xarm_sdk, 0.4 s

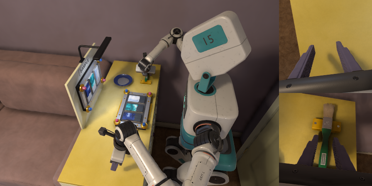R 408 -396 22, 1 -64 -77, -100 -2 0, 37. L 429 334 82, 24 1 -97, 4 -100 0, 56. Base. Camera 241 694 884, 15 -71 -69, -98 -20 0
right.set_servo_cartesian([407.9, -396.5, 21.8, 179.8, -39.7, -88.5])
right.set_gripper_position(249)
left.set_servo_cartesian([428.6, 334.5, 81.8, -179.9, -13.8, 2.0])
left.set_gripper_position(370)
base.move(0.0, 0.0, 0.0)

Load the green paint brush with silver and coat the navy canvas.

right.set_servo_cartesian([408.2, -396.5, 18.2, 179.8, -39.6, -88.5])
right.set_gripper_position(3)
left.set_servo_cartesian([428.6, 334.4, 82.2, -179.9, -13.8, 2.0])
base.move(0.1, 0.1, 0.0)
